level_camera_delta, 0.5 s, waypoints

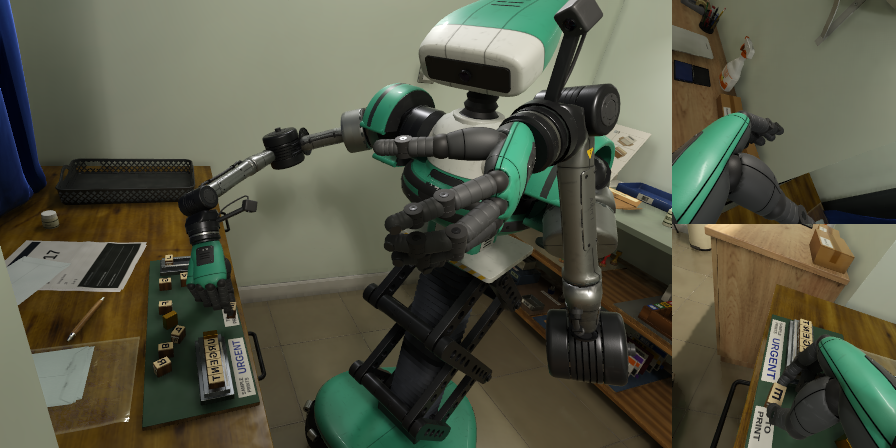R -153 545 666, 30 95 5, 13 1 -99, 12, tips 15 26 124, 15 62 125, 6 44 72, -10 40 63, -21 39 56. L 63 118 323, -97 26 3, -4 -25 97, 96, tips 15 12 123, 21 -106 124, 4 -106 125, -13 -107 122, -28 -104 102. Base. Camera 1364, 5 45 89, 99 -12 0

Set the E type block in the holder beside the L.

R463474543502573517488t501514496i502488496m500500494r500500495l500500497 L500500500 B500500500
